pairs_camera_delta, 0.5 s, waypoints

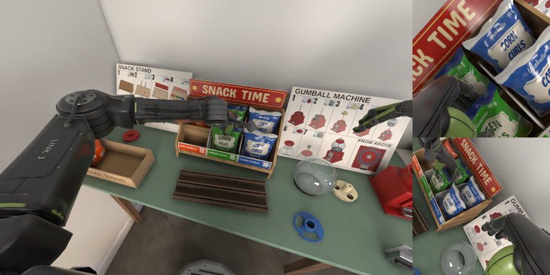R 373 17 327, -1 70 71, -31 -68 67, 96, tips 15 -12 123, 21 106 124, 4 106 125, -13 107 122, -28 104 102. L 87 -16 632, 2 61 79, -46 71 -54, 30, tips 15 -25 124, 21 -69 125, 4 -71 125, -12 -67 122, -27 -69 109. Base. Head 9 45. Camera 582, 0 -70 -71

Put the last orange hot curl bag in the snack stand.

R: position x=+0 y=+0 z=+0 | L: position x=-6 y=-21 z=-32 rotation rx=-0.1 ry=+0.1 rz=+0.6 grip=+8 thumb thumb_x=+0 thumb_y=+4 thumb_z=+0 index index_x=+0 index_y=-4 index_z=+1 middle middle_x=+0 middle_y=-2 middle_z=+1 ring ring_x=+0 ring_y=-7 ring_z=+0 little little_x=+0 little_y=-6 little_z=+0 | base forward=+0 left=+0 turn_left=+0.0
